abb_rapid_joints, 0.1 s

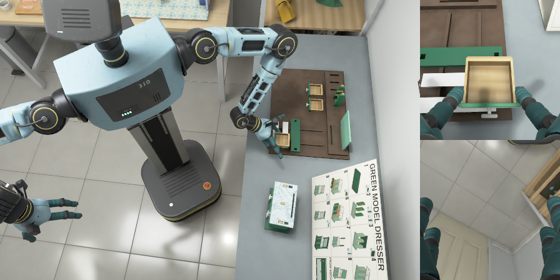R joints 46 102 -26 131 -70 99 125, 315 -355 438, 0 0 -100, 0 100 0, 112, tips 19 -66 131, 19 66 131, -19 66 131, -19 -66 131. L joints 35 75 -105 119 -9 -83 -126, 294 444 97, 45 62 -64, 81 -59 -1, 112, tips 19 92 115, 19 -92 115, -19 -36 132, -19 35 133. Torso joints 862. Base. Camera 674 15 1261, -40 13 -91, 46 88 -7
T_ROB_R: MoveAbsJ [45.5,102.3,-25.9,131.2,-70.0,99.2,125.5], vmax, fine, tool0;
T_ROB_R: g_MoveTo 111.7;
T_ROB_R: Set_thumb [18.6,-65.9,131.2];
T_ROB_R: Set_index [18.6,65.7,131.2];
T_ROB_R: Set_middle [-18.6,65.7,131.2];
T_ROB_R: Set_ring [-18.6,-65.7,131.2];
T_ROB_L: MoveAbsJ [35.2,75.3,-104.7,119.1,-8.7,-83.2,-125.9], vmax, fine, tool0;
T_ROB_L: g_MoveTo 111.7;
T_ROB_L: Set_thumb [18.8,91.8,115.4];
T_ROB_L: Set_index [18.6,-92.2,115.0];
T_ROB_L: Set_middle [-18.6,-35.6,132.2];
T_ROB_L: Set_ring [-18.6,34.7,132.5];
Set_torso [862.1];
Set_base [0.0,0.0,0.0];

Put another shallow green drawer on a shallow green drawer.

T_ROB_R: MoveAbsJ [45.5,102.3,-26.0,131.2,-70.0,99.2,125.4], vmax, fine, tool0;
T_ROB_L: MoveAbsJ [37.9,67.0,-101.3,119.1,-3.8,-89.6,-131.2], vmax, fine, tool0;
T_ROB_L: Set_thumb [18.8,91.3,115.9];
T_ROB_L: Set_index [18.6,-92.6,114.7];
T_ROB_L: Set_middle [-18.6,-19.0,129.9];
T_ROB_L: Set_ring [-18.6,18.2,130.0];
Set_base [0.1,-0.1,0.0];
